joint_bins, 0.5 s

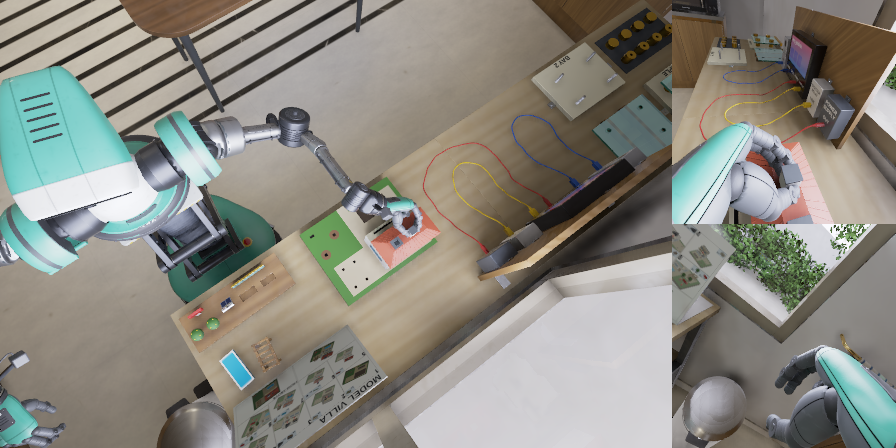R joints 60 115 -38 127 93 -49 26, 436 -401 273, 19 -1 -98, 98 0 19, 32, tips 15 23 124, 23 70 125, 7 71 125, -10 40 66, -22 39 59. L joints 15 64 10 100 24 -76 110, 548 593 180, 69 1 -72, 4 -100 2, 14, tips 16 -31 124, 24 -60 125, 7 -60 126, -10 -43 56, -22 -42 51. Torso joints 231. Base. Camera 639 253 1261, -21 15 -97, 58 82 1

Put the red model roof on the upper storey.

128 128 128 128 128 128 128 85 128 128 128 128 128 128 128 128 128 128 128 128 128 128 128 129 128 127 128 128 128 128 50 125 150 136 130 116 132 130 116 133 128 128 128 128 128 128 128 128 128 128
